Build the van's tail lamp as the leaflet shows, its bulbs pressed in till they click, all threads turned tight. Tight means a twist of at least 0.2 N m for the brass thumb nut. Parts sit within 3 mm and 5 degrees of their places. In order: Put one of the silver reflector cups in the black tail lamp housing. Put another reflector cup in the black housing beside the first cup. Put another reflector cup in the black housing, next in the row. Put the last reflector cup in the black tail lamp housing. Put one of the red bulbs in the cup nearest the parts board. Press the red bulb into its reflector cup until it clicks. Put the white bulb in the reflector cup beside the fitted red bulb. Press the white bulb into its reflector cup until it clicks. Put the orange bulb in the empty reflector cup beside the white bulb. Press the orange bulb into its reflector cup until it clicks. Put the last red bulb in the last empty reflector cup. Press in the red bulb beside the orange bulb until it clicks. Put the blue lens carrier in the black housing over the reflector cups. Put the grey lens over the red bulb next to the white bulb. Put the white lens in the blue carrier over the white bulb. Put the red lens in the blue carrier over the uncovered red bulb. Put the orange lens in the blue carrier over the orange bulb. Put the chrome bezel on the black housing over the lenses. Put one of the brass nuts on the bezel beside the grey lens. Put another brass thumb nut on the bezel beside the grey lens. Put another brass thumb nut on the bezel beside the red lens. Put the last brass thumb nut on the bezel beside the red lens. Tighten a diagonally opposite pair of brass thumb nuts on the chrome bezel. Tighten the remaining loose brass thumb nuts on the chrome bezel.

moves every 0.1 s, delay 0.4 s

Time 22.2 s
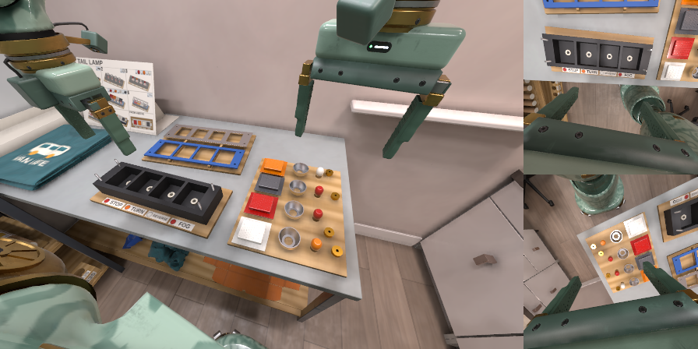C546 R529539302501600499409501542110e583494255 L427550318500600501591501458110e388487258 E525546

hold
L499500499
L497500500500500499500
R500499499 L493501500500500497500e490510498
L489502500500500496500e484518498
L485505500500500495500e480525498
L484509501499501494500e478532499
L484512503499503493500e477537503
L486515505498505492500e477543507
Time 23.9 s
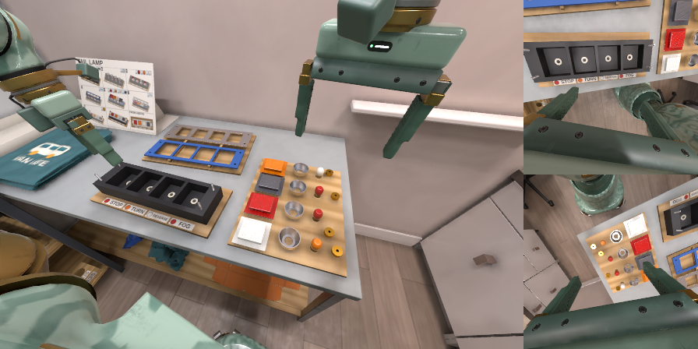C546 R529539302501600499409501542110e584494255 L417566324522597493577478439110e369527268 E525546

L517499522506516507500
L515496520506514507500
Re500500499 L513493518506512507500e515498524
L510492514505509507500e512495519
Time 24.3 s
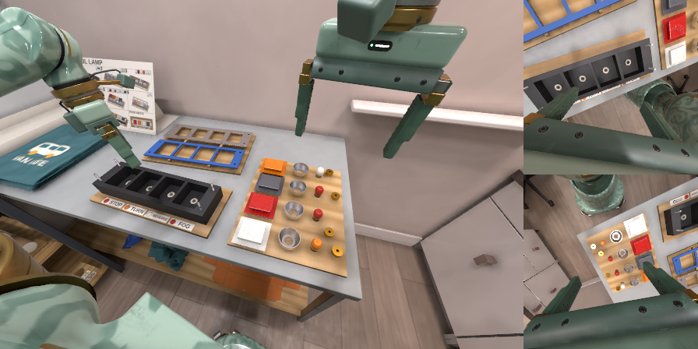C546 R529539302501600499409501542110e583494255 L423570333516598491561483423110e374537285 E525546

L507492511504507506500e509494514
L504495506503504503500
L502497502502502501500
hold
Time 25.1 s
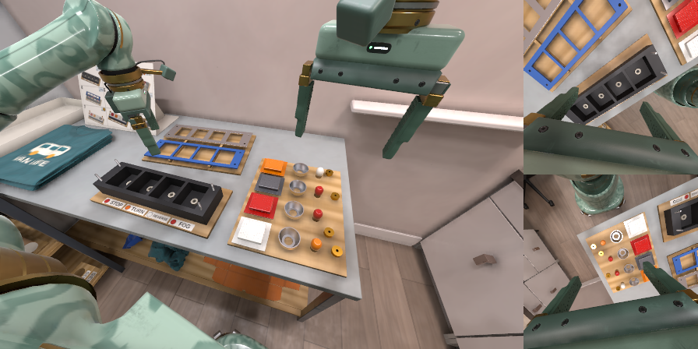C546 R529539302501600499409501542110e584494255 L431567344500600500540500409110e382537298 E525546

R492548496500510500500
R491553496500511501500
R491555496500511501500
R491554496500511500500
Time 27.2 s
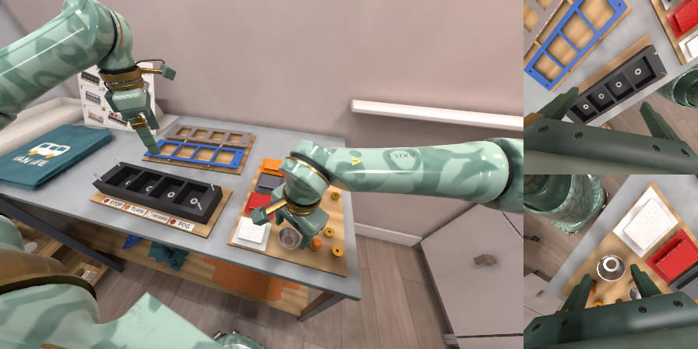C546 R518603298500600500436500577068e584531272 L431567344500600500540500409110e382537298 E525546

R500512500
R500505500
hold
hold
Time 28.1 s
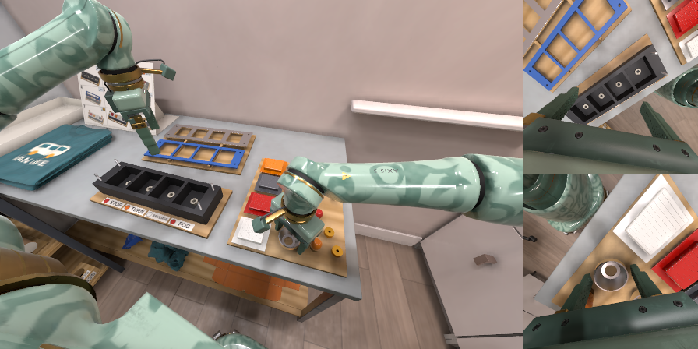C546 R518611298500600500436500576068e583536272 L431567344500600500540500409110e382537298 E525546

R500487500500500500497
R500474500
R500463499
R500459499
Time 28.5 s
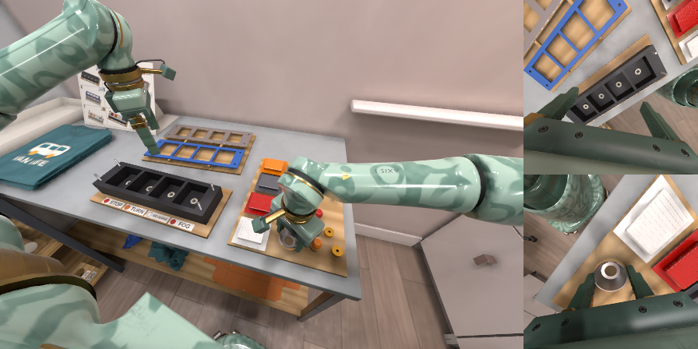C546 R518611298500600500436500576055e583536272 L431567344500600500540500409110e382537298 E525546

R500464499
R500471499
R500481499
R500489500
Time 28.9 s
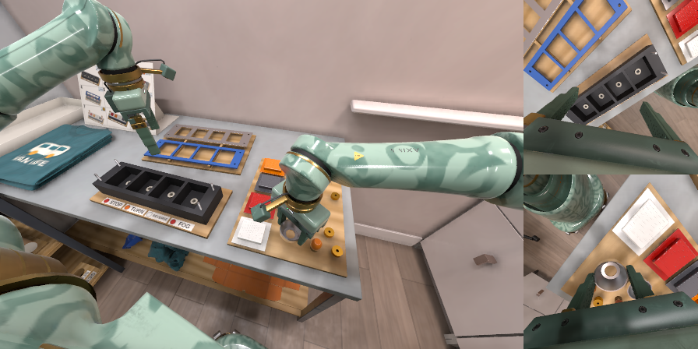C546 R518597298500600500436500577055e584527271 L431567344500600500540500409110e382537298 E525546

R500495500
hold
hold
B500502502
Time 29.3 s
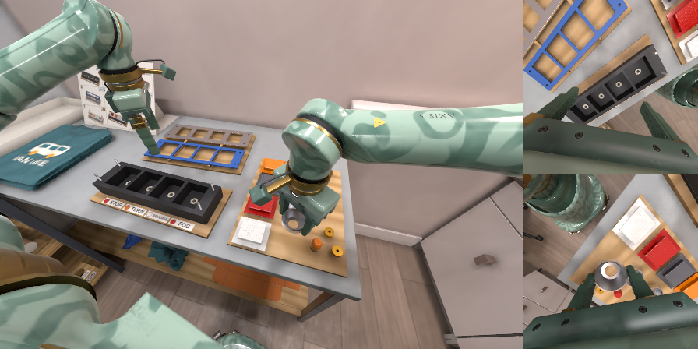C546 R518588298500600500436500577055e584521270 L431567344500600500540500409110e382537298 E525546

B500508509
B501517519
B501527528
B501535536
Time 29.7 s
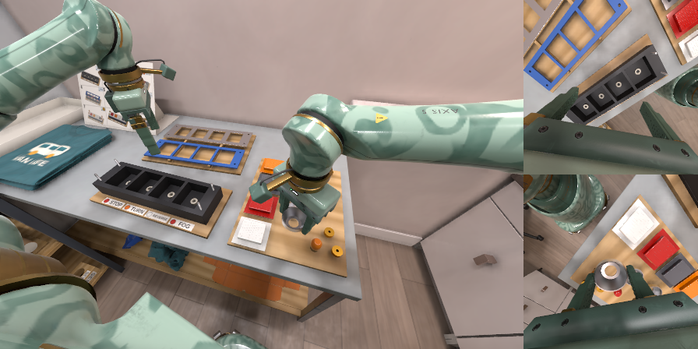C546 R518587298500600500436500577055e584521270 L431567344500600500540500409110e381537298 E525546

B501542544
B500547551
B500551555
R499499499 B500554558
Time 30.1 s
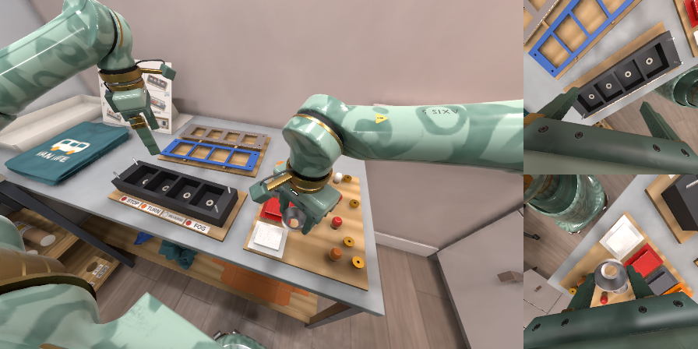C546 R518588298500600500436500577055e584521270 L431567344500600500540500409110e381537298 E525546

B500554558
B500554558
B500552556
B500549552
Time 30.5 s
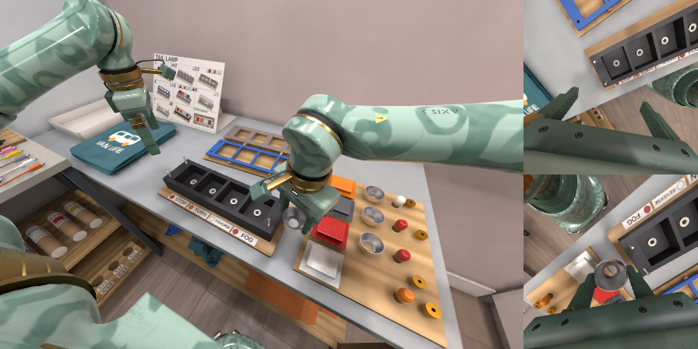C546 R518588298500600500436501577055e584521269 L431567344500600500540500409110e382537298 E525546

B500544547
B501537539
B501529531
B501521523
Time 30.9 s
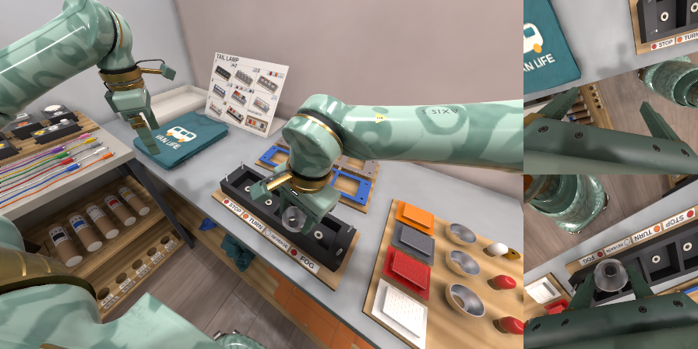C546 R518588298501600499436501577055e584521269 L431567344500600500540500409110e382537298 E525546

B500513514
hold
hold
hold
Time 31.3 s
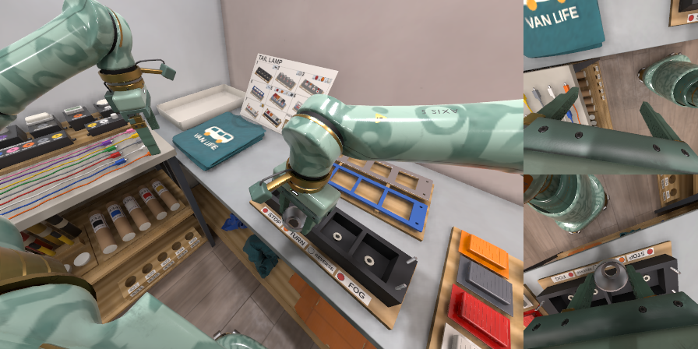C546 R518588298501600499436501577055e584521269 L431567344500600500540500409110e382537298 E525546

hold
hold
hold
hold
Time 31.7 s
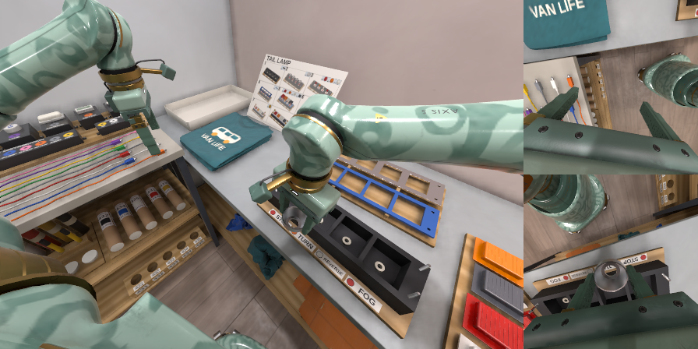C546 R518587298500600500436500577055e584521270 L431567344500600500540500409110e381537298 E525546

E495500
E474500
E442500
E409500
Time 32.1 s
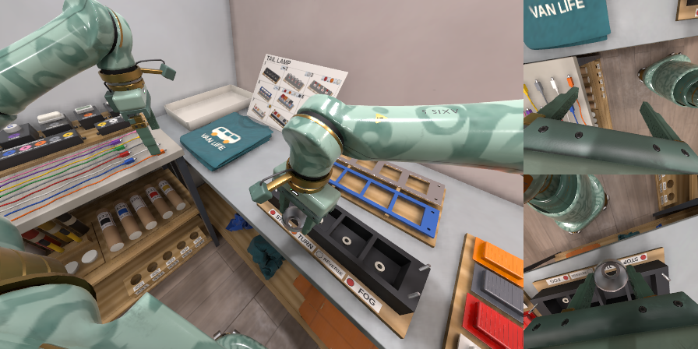C546 R518587298500600500436500577055e584521270 L431567344500600500540500409110e382537298 E525546

E388500
E385500
E401500
E433500
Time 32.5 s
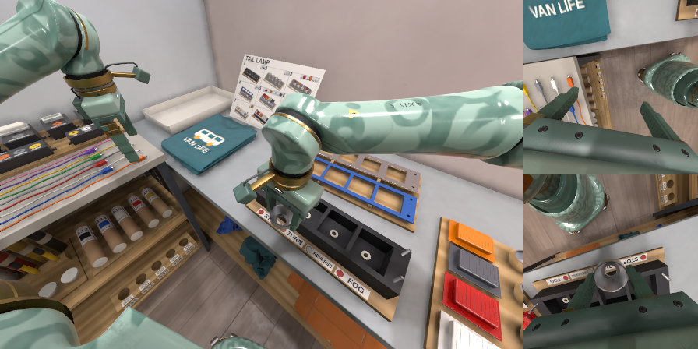C546 R504587300500600500422501562055e575521285 L410567328500600500558500418110e371537273 E514546

hold
hold
hold
hold
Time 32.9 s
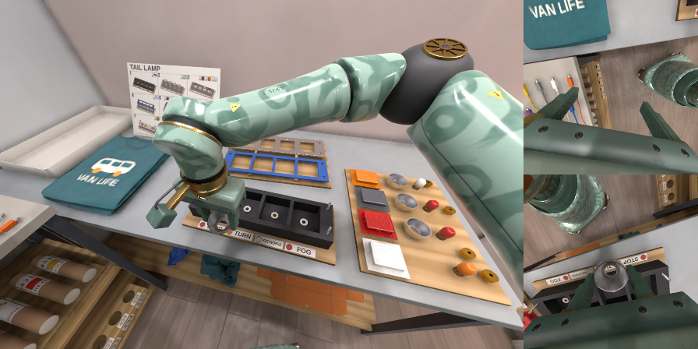C546 R474587295501600500403501523055e544521311 L376567279500600500587500451110e364537213 E489546

hold
hold
R514500505500507500500
R530500511500514500500
R544499517500521500500
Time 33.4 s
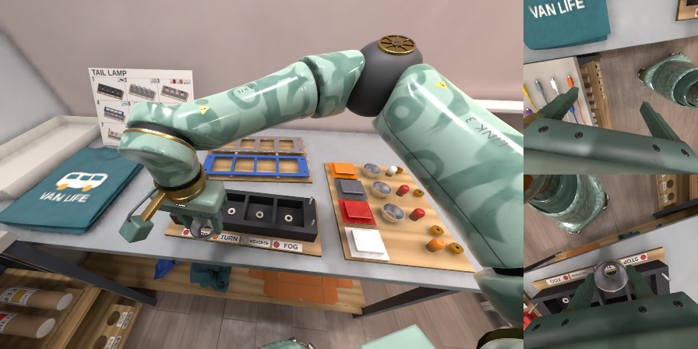C546 R470587293501600500402501518055e539521313 L374567273500600500589500455110e365537206 E486546

R553499520500525500500
R557499522500527500500
R557500522500528499500
R556502522500529499500
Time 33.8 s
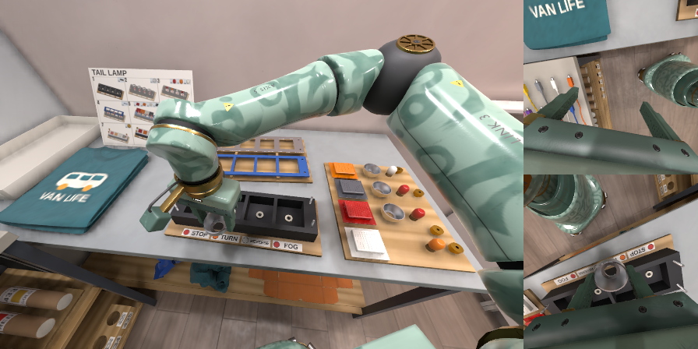C546 R482587298500600500407500537055e551521316 L374567273500600500589500455110e365537206 E486546

R551504520500528499500
R540510515500520499500
R528515510500511499500
R514514505
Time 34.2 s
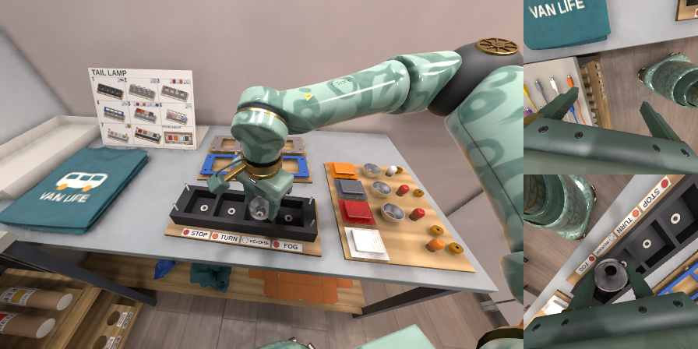C546 R506588308500600500430500571055e578523315 L374567273500600500589500455110e365537206 E486546

R505511502500501500500
R501507501
R500503500
R500501499
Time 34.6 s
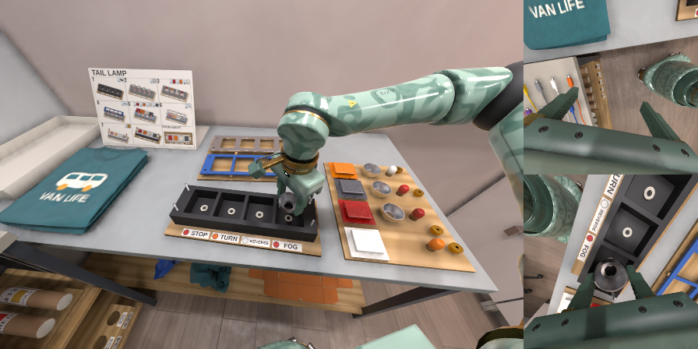C546 R519593313500600500446500584055e590527311 L374567273500600500589500455110e365537206 E486546

hold
hold
hold
hold
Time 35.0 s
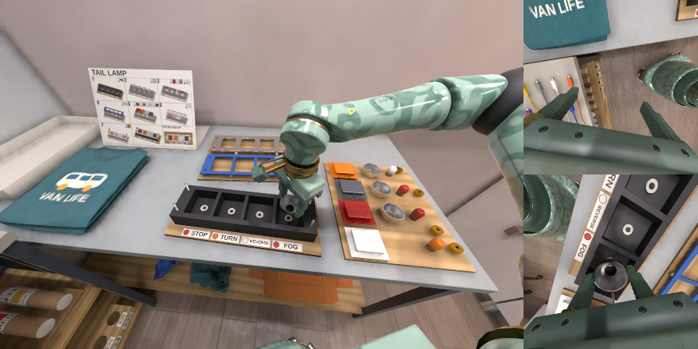C546 R519595313500600500446500584055e591528312 L374567273500600500589500455110e365537206 E486546

hold
hold
R500499499
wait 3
R501510500
R501521499501500499500
R501523499
R500519499500500500500
R500514500
R500511500
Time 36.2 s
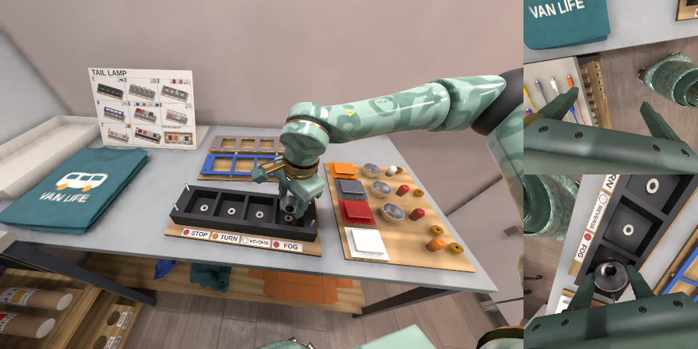C546 R519598313501600500446500584055e590530312 L374567273500600500589500455110e365537206 E486546

R500508500
R501506499
R501506500
R502505500500500500506
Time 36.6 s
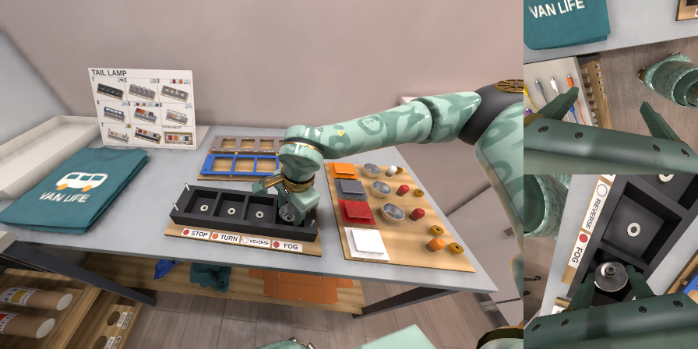C546 R519606313501600500446500584055e589534313 L374567273500600500589500455110e365537206 E486546

hold
hold
hold
R500500500
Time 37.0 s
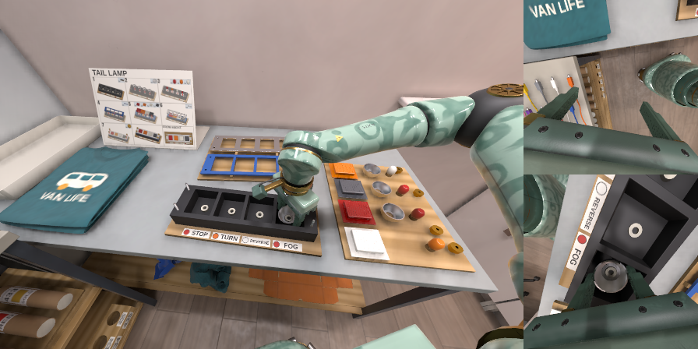C546 R519608313501600500446500584055e589535313 L374567273500600500589500455110e365537206 E486546

hold
hold
R500500500500500500510
R500500500500500500504
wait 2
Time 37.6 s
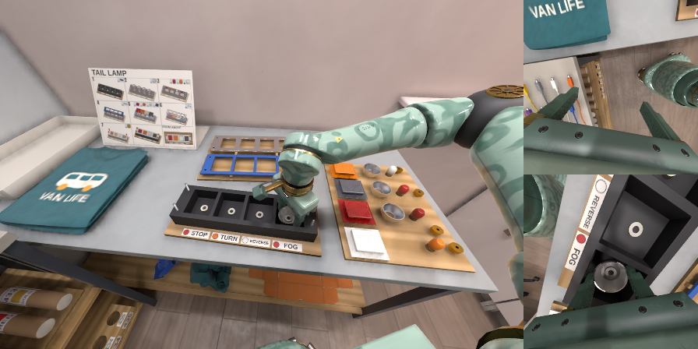C546 R519608313501600500446500584055e589535313 L374567273500600500589500455110e365537206 E486546

R501492499
R501478499
R504464500500500500509
R509453501
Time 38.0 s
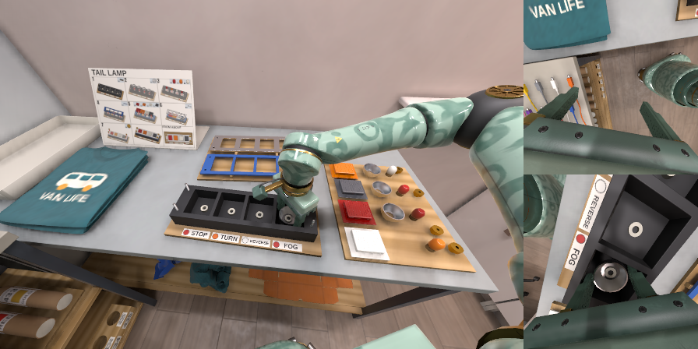C546 R519609313501600500446500584059e589535313 L374567273500600500589500455110e365537206 E486546

R522456503
R539470505
R551485506
R557495506500499499500
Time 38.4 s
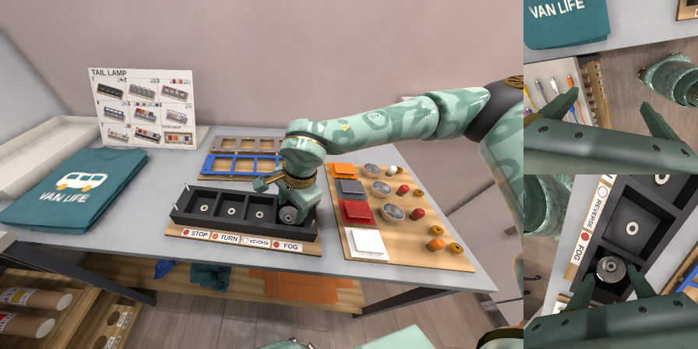C546 R520597313501600500446500584068e593528311 L374567273500600500589500455110e365537206 E486546

R558499506
R558500504
R559500503
R559500503500499499500
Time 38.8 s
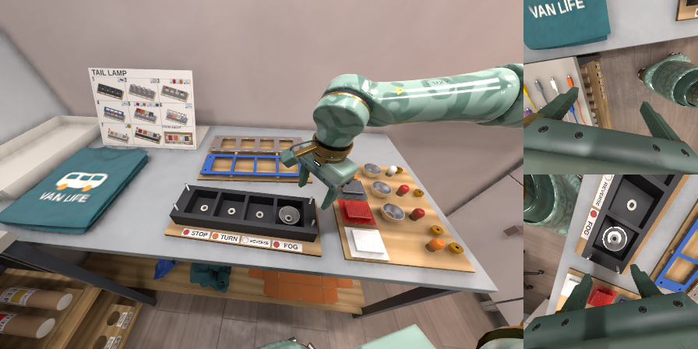C546 R538586316500600500446500584068e611525298 L374567273500600500589500455110e365537206 E486546

R558501502
R559501501
R556507500
R550519500500499499500
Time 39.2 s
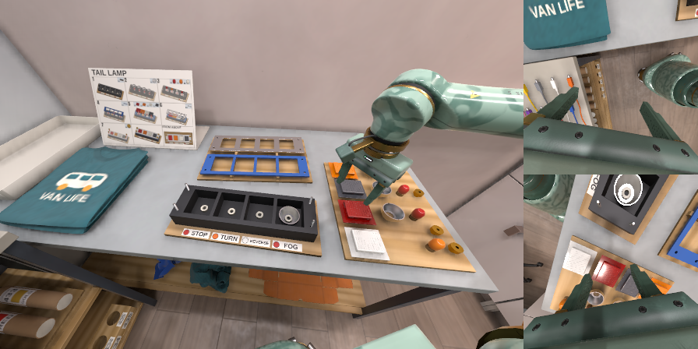C546 R563586318500600500445500583068e628533280 L374567273500600500589500455110e365537206 E486546

R536528500
R519531499
R507527500
R502518500
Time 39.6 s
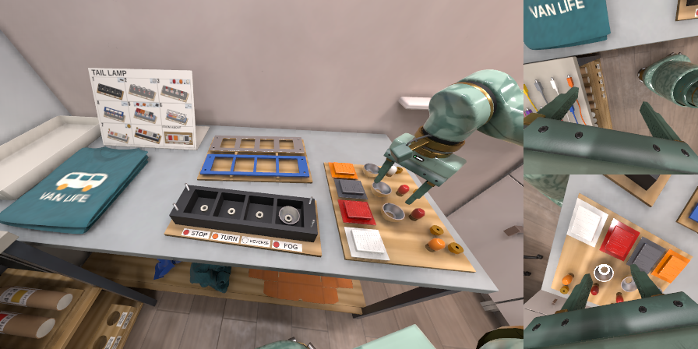C546 R587588318500600500444500583068e635542263 L374567273500600500589500455110e365537206 E486546

R501509500
R501505499e499503499
Re500504499
hold
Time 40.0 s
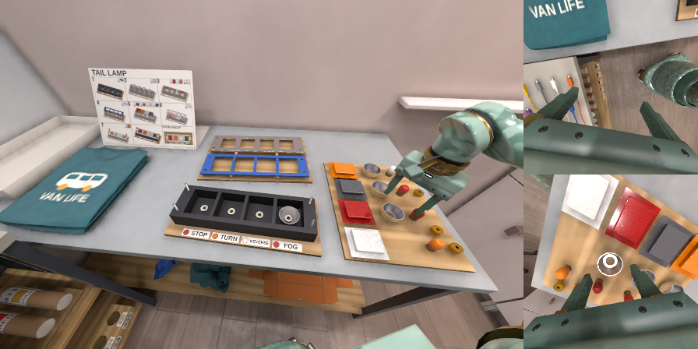C546 R594600318501600500443500582068e636544259 L374567273500600500589500455110e365537206 E486546

hold
hold
R500509499
R500518499
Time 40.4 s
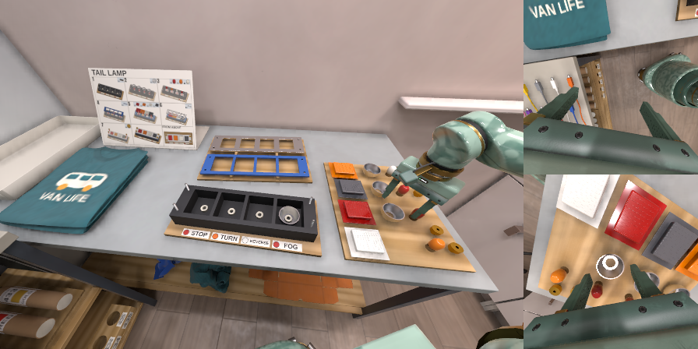C546 R594602318501600500444500583068e636545259 L374567273500600500589500455110e365537206 E486546

R500519499
R500515499
R500510499
R500506500500500500484
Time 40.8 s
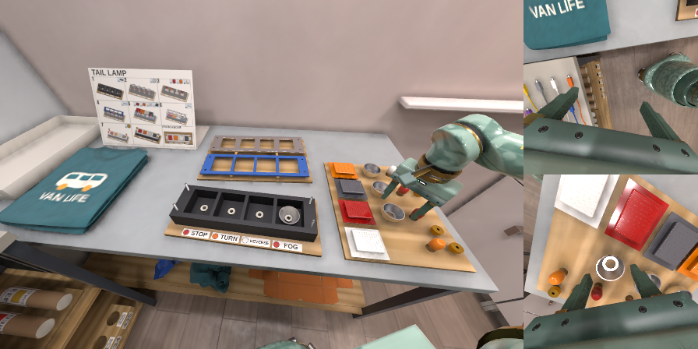C546 R594605318501600500443501582068e636545259 L374567273500600500589500455110e365537206 E486546

R500503500
hold
hold
R500497499
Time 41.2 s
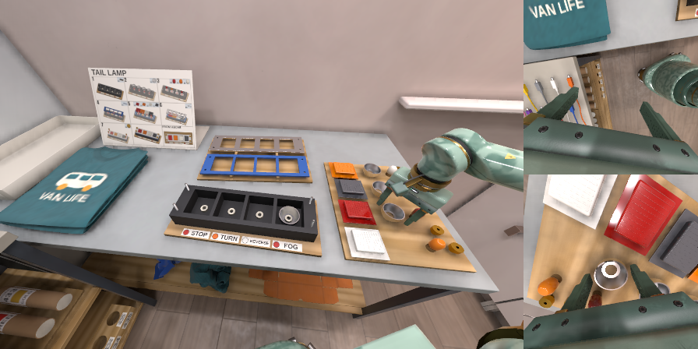C546 R594611318501600500443501582063e636545260 L374567273500600500589500455110e365537206 E486546

R498485499
R494470500
R480462500
R464461499
R452469499500501500500
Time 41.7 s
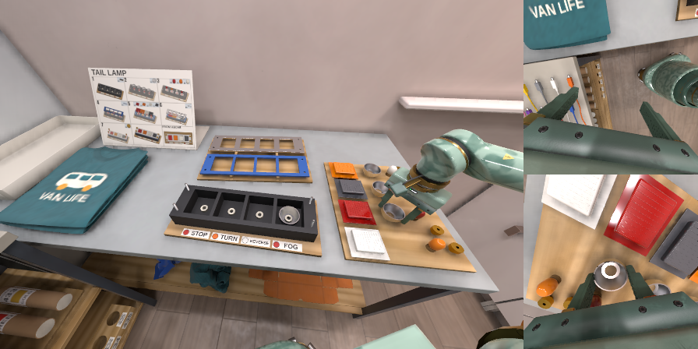C546 R594610318501600500443501582055e636545259 L374567273500600500589500455110e365537206 E486546

R445479499
R441486498e476474547
R440492498e470474547
R440496498500501501500
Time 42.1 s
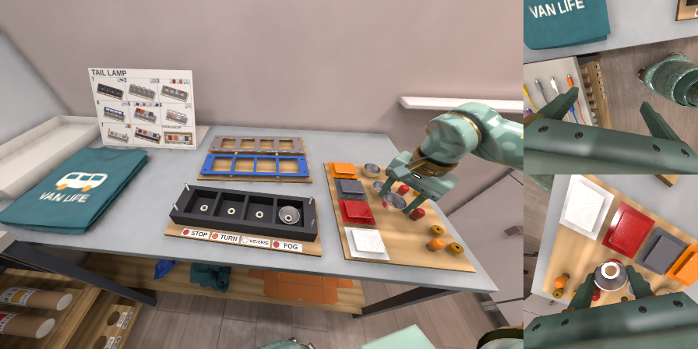C546 R583594318501600500444500583055e633540269 L374567273500600500589500455110e365537206 E486546

R439498499
R439500499
R439500498500501501500
R438500498
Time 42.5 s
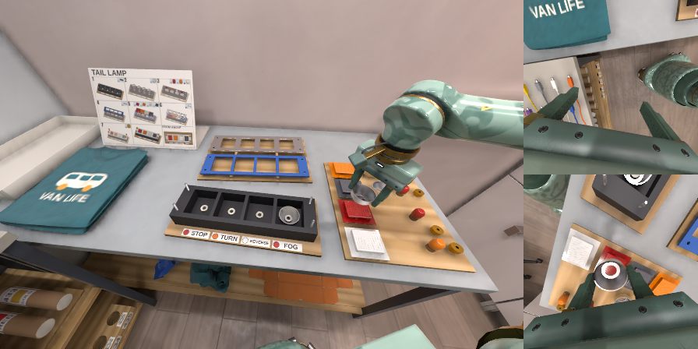C546 R558589317502600501444501583055e621529289 L374567273500600500589500455110e365537206 E486546

R438500499
R438501499
R441503499500501502500
R452508499
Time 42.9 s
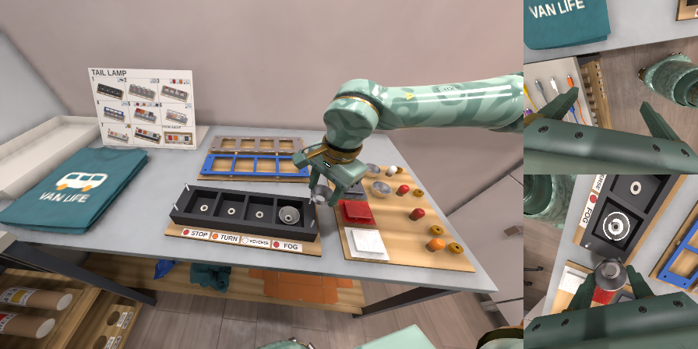C546 R531588316502600501446501584055e599525307 L374567273500600500589500455110e365537206 E486546

R466513499
R482513500
R494511501
R499507501
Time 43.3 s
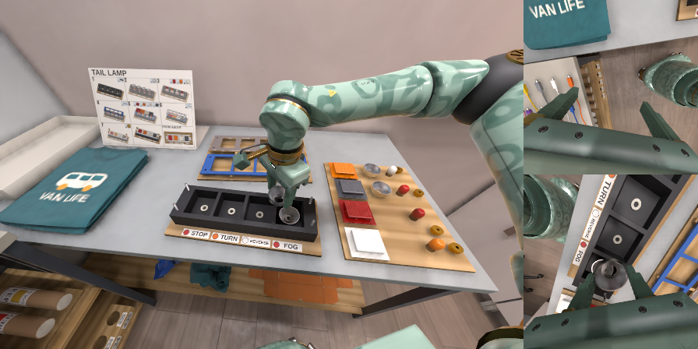C546 R506589315502600500446501584055e575526316 L374567273500600500589500455110e366537206 E486546

R500504500
hold
hold
hold
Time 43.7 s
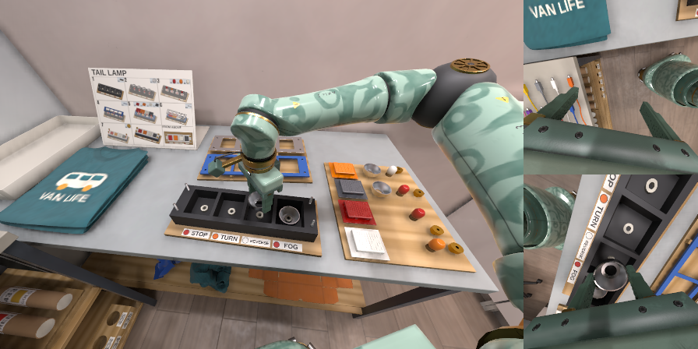C546 R499595315501600501446500584055e570529317 L374567273500600500589500455110e365537206 E486546

R501510500
R500521500
R500523500
R500519499
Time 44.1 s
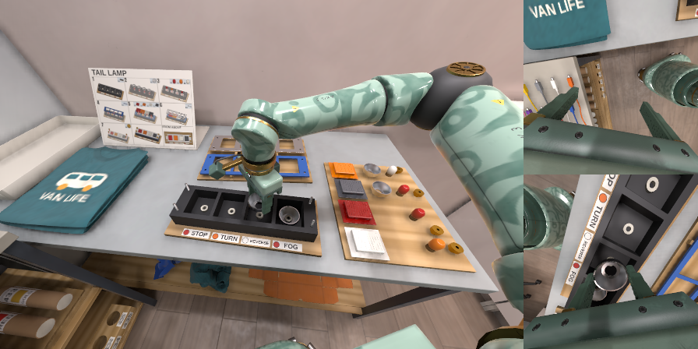C546 R499595315501600501446500584055e570529317 L374567273500600500589500455110e365537206 E486546

R501515499
R500510500500500500500
R500507500
R500506499
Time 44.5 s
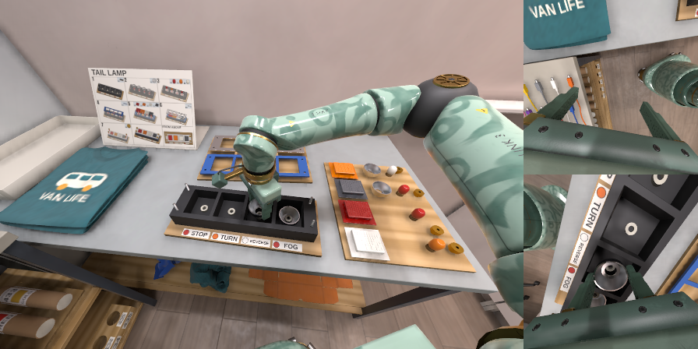C546 R499604315501600501446500584055e570534318 L374567273500600500589500455110e365537206 E486546

hold
hold
R501501500500500500505
hold
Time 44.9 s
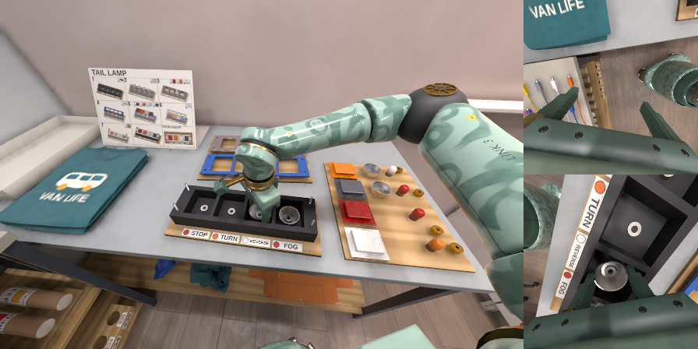C546 R499608315501600500446500584055e569537318 L374567273500600500589500455110e365537206 E486546

hold
hold
R500497499
R500483499
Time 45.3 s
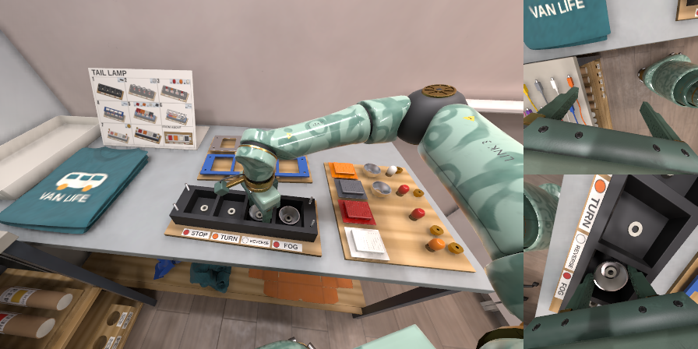C546 R499609316501600500446500584060e569537318 L374567273500600500589500455110e365537206 E486546

R503467500500500500508
R520463504
R540468509
R554480513
R560492514500499499500
